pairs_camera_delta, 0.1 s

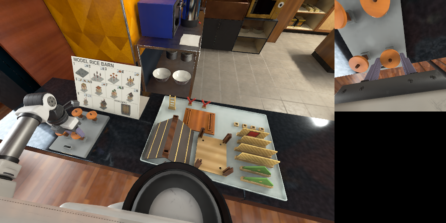R -437 105 627, -1 61 79, 98 18 -12, 51. Base. Head 8 52. Camera 650, 0 -61 -79

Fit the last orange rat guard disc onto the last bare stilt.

position x=+0 y=+4 z=+5 grip=-6 | base forward=+0 left=+0 turn_left=+0.0
